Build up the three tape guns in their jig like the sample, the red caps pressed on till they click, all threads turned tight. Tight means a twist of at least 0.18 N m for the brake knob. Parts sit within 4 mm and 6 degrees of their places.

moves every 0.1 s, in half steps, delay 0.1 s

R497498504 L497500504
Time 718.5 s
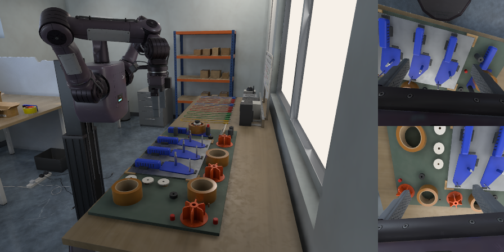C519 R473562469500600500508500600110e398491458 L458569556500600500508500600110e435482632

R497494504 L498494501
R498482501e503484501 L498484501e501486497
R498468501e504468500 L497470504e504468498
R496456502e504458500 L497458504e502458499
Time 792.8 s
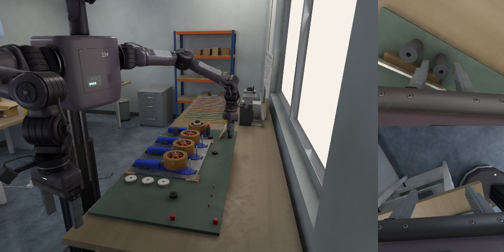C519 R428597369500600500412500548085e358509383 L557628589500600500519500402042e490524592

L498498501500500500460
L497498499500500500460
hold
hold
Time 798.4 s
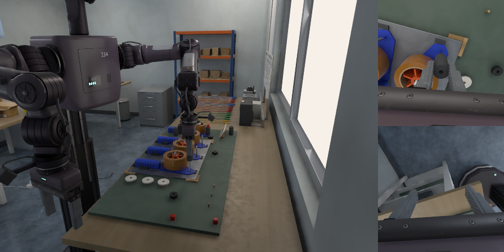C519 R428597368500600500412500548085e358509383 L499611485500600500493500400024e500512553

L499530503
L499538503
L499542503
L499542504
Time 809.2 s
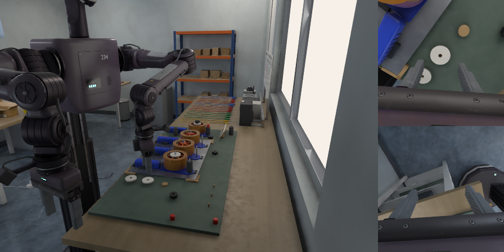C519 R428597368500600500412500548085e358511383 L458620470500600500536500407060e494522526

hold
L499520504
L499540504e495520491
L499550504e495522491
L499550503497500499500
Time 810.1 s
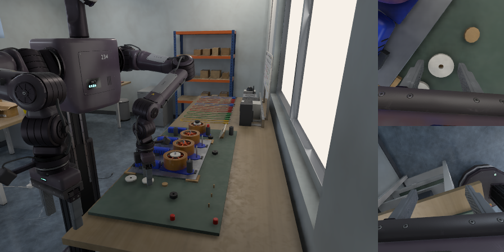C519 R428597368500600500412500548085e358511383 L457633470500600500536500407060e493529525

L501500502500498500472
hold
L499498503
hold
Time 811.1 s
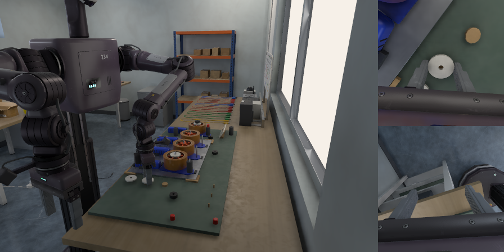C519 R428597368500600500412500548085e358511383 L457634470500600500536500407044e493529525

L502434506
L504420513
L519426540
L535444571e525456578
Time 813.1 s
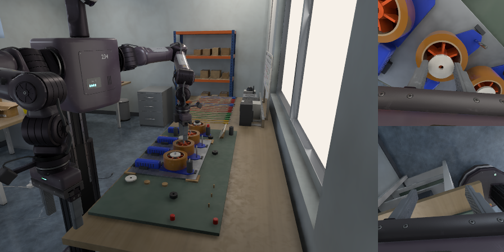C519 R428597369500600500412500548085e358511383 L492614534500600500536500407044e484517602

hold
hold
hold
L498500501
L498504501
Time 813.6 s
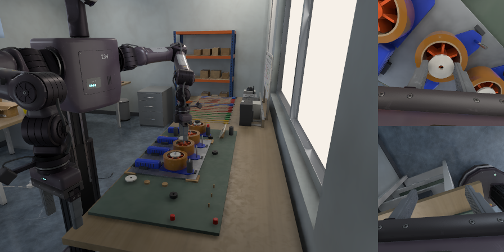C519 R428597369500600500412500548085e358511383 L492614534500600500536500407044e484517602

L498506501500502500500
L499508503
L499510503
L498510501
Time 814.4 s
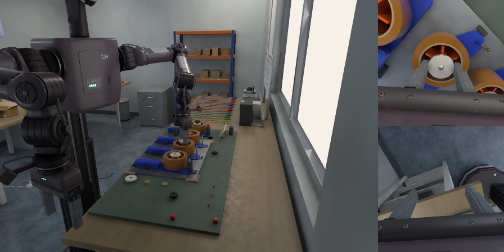C519 R428597369500600500412500548085e358511383 L492618534500600500536500407044e485518601

L499508503
hold
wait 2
L498498501500500500510
L498500501500500500508
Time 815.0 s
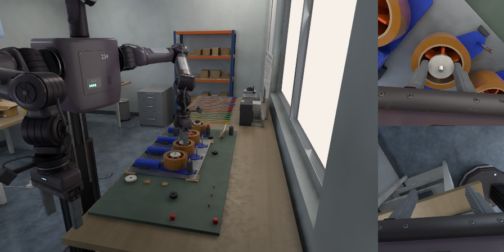C519 R428597369500600500412500548085e358511383 L492620534500600500536500407044e485518601

hold
hold
L499498503
hold
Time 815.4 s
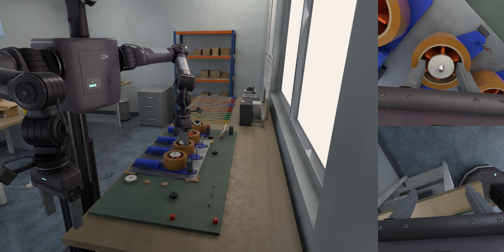C519 R428597369500600500412500548085e358511383 L492620534500600500536500407052e485518600

hold
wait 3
L499480503
L496460499500498500508
L482450483
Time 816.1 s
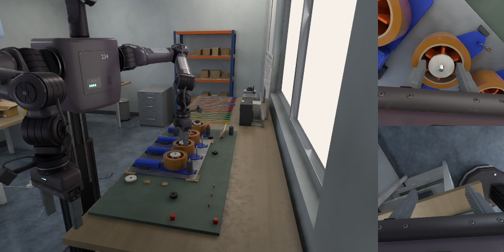C519 R428597369500600500412500548085e358511383 L492619534500600500536500407052e485518601

L465450463500496500500e521474468
L449470443500494500500
L436494430500492500500
L430506423501492502500
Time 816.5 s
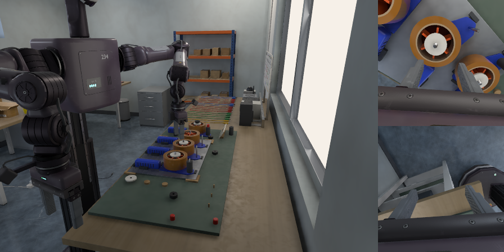C519 R428597369500600500412500548085e358511383 L485609526500600500539500408060e488514595

L430508423501492502500
L431508425500492500500
L431508425498492501500e523508380
L431508425498490501500e512508377
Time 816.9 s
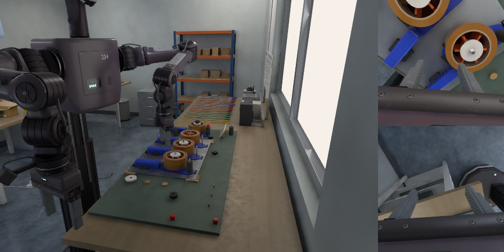C519 R428597368500600500412500548085e358511383 L472610511500600500544500410060e498514571

L431508425498490501500e501510376
L432510423498492501500e490496375
L432512425500492500500e478498375
L437514432500492500500e473510395
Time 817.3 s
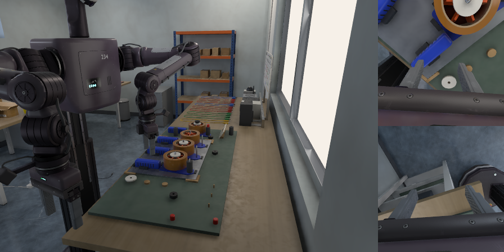C519 R428597368500600500412500548085e358511383 L455613491500600500550500414060e499515543

L440514437498492501500
L453516450498492501500
L464520465498492501500
L479518481498494501500
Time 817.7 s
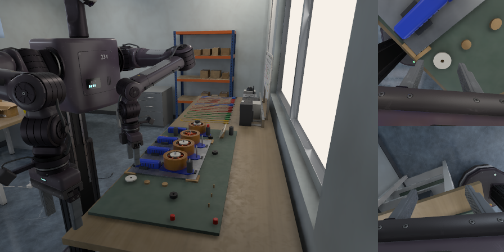C519 R428597368500600500412500548085e358511383 L442616477500600500556500417060e492519522

L492514494500496500500
L497508499
hold
hold
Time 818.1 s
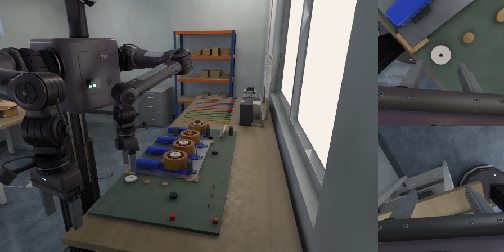C519 R428597369500600500412500548085e358511383 L439620474500600500559500419060e490522518

hold
L499518504
L499540504
L499552504
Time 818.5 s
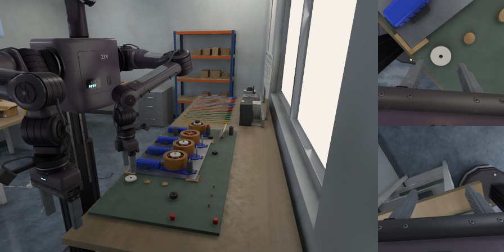C519 R428597368500600500412500548085e358511383 L439621474500600500559500419060e490523518

L501552502
L499538503
L499522503
L499510503
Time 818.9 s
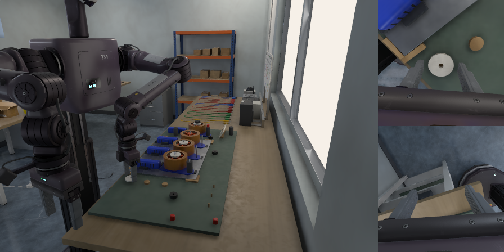C519 R428597368500600500412500548085e358511383 L440633474500600500559500419060e489529517

hold
hold
L499498503500500500472
hold
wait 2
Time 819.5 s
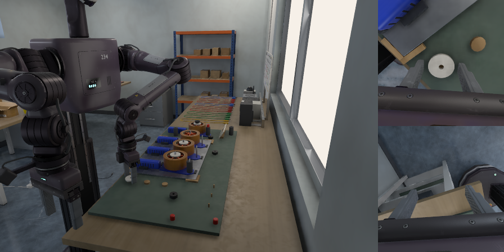C519 R428597368500600500412500548085e358511383 L439634474500600500559500419060e489530517

hold
hold
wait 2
L501478502
L501454504e505468503
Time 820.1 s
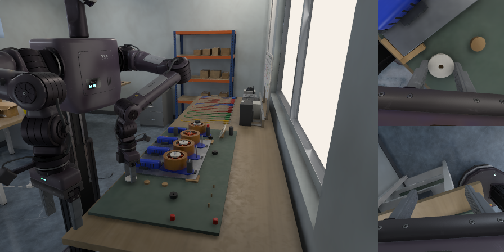C519 R428597368500600500412500548085e358511383 L439633474500600500559500419045e489530517

L502432508e509452508
L505420517
L524434545
L546458574
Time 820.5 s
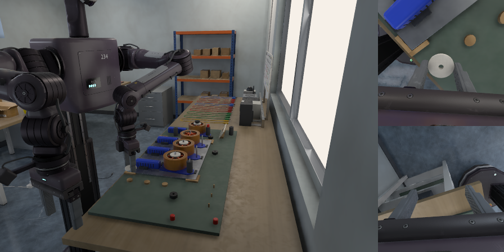C519 R428597368500600500412500548085e358511383 L440620476500600500559500419045e491521520

L555476590
L558486593
L556490591e521480619
L556490591e507480622
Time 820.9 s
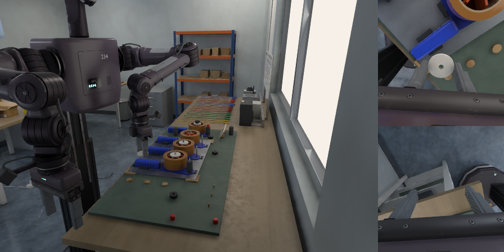C519 R428597369500600500412500548085e358511383 L452613493500600500559500419045e499516542

L556490591e496482629
L556488591
L556488591
L557490593
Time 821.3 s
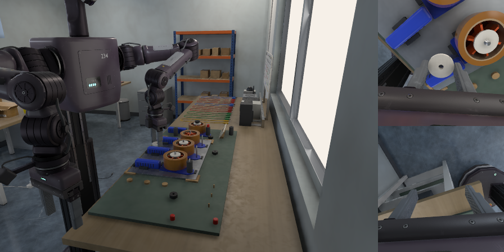C519 R428597368500600500412500548085e358510383 L464611513500600500558500419045e498512571

L558490591499498498500
L558492591
L556494593
L556496591
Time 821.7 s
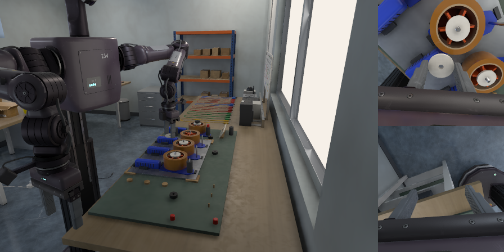C519 R428597369500600500412500548085e358510383 L477609533500600499559499419045e484514602

L557500589
L557500589
L555502588
L550506581
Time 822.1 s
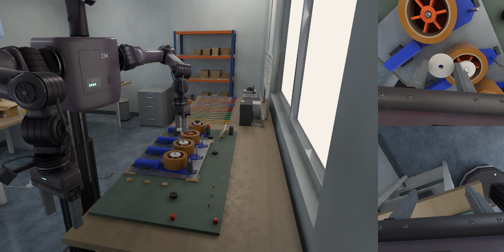C519 R428597369500600500412500548085e358510383 L490609553500600499559499419045e465521619

L539514565
L528520548
L517520526
L505516509
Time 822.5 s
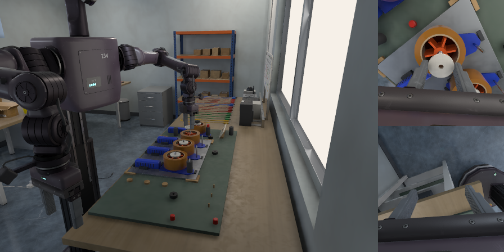C519 R428597369500600500412500548085e358510383 L499612567500600499559500419045e456524623

L499508503
L498502501
hold
hold
hold
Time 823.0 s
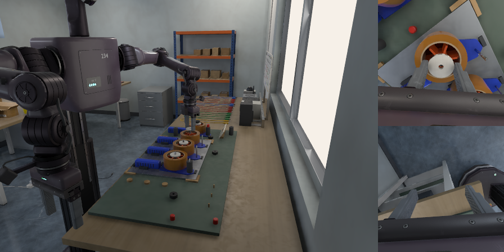C519 R428597369500600500412500548085e358510383 L500614568500600500559500419045e456524623

hold
L497498499
hold
hold
L498500501
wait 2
L498500501
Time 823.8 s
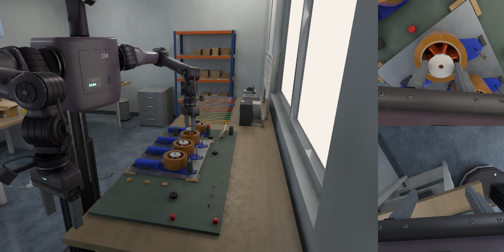C519 R428597369500600500412500548085e358510383 L500614568500600500559500419045e456524623

L497504499
L496506499
L498508501
L498510501
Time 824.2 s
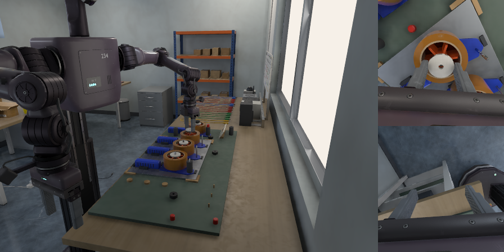C519 R428597369500600500412500548085e358510383 L500615568500600500559500419045e457523623

L498510501
L498510501
L498510501
L498510501
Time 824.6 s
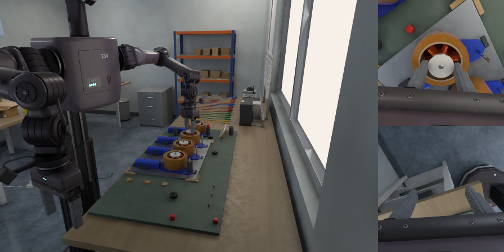C519 R428597369500600500412500548085e358510383 L500618568500600500559500419045e458523623

L498508501
L498504501
hold
hold
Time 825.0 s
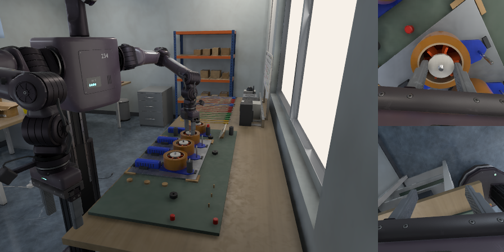C519 R428597369500600500412500548085e358510383 L500620568500600500559500419045e458523623

L498498501500500500510
L498498501500500500507
hold
hold
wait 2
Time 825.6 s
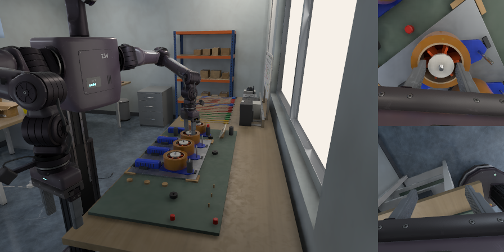C519 R428597369500600500412500548085e358510383 L500620568500600500559500419052e458523623

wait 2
L498482501
L498464501
L499456503
L499456503
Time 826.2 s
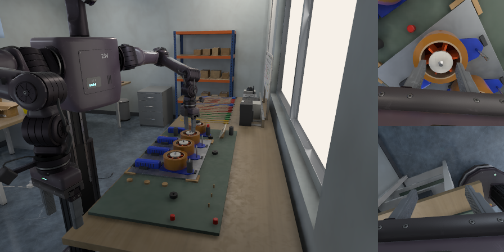C519 R428597369500600500412500548085e358510383 L500616568500600500559500419052e457523623

L498466501
L498478501
L498490501
hold
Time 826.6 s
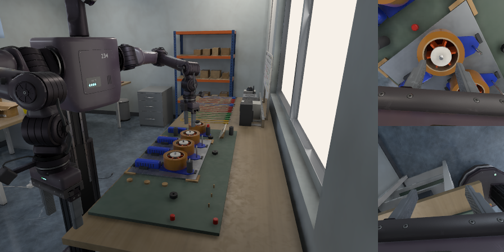C519 R428597369500600500412500548085e358510383 L500608568500600500559500419052e455524624

hold
hold
B500503504
B499512518
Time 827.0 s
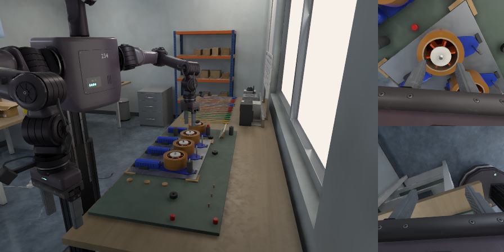C519 R428597369500600500412500548085e358510383 L500608568500600500559500419052e455523624

B497523536
B495533550
B494539558
B494540559
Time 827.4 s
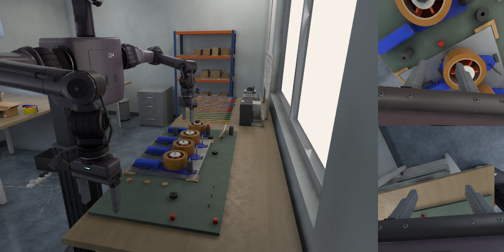C519 R445597381500600500408500540085e374510390 L497608586500600500567500425052e447524639

B495535553
B496526540
L495492490502502500500 B498513522
hold
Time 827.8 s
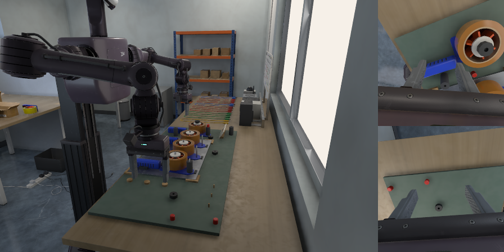C519 R472596412500600499403500524085e399510405 L489609623500600499578499438052e432524663

hold
hold
hold
hold
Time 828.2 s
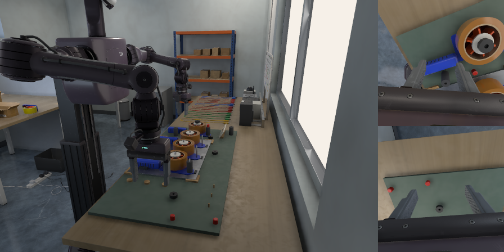C519 R471597409500600500403500524085e400510406 L488608620500600500578500437052e431523663

L498502506
hold
hold
hold
